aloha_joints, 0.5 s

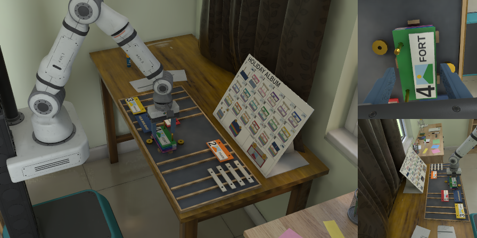R joints 24 22 124 0 34 -114, 446 -172 63, 0 0 -100, -100 1 0, 65. Torso joints 396. Camera -32 -1389 1112, 32 73 -60, 92 -40 1
[0.420, 0.386, 2.165, 0.001, 0.594, -1.983, 0.59, 0.396]

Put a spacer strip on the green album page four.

[0.539, 0.418, 1.963, 0.001, 0.762, -2.103, 0.20, 0.396]
